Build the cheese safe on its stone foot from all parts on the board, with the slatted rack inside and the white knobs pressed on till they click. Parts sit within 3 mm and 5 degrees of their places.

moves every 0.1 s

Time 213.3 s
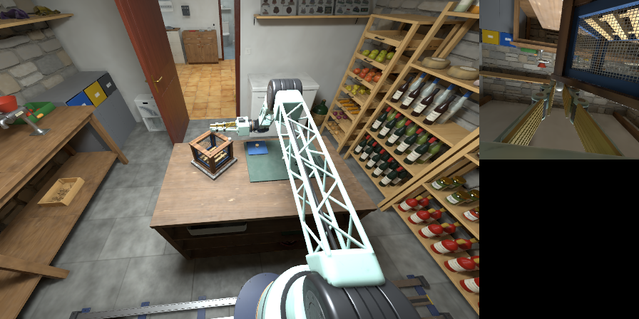C547 R454661477400501491509500400018e543572408 E495547

R500510500
hold
hold
R500506500
R500503500500500498511
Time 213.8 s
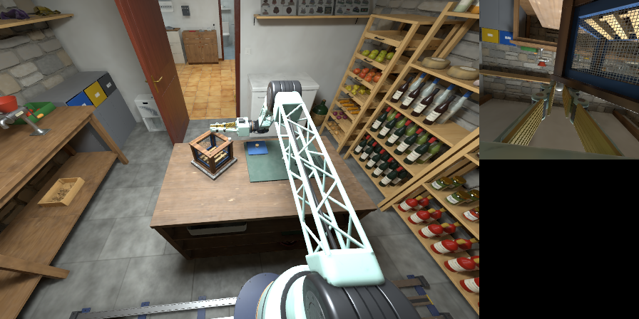C547 R454661477400499491509500400018e543573408 E495547

R500501500
R500499500
hold
hold
hold
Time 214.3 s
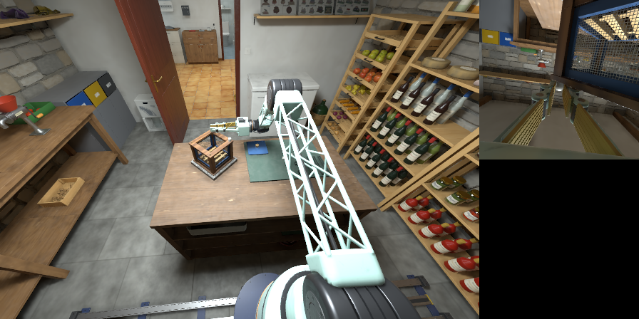C547 R454661477400500491509500400019e543571407 E495547

hold
hold
hold
R500484500
R502469500500500499500
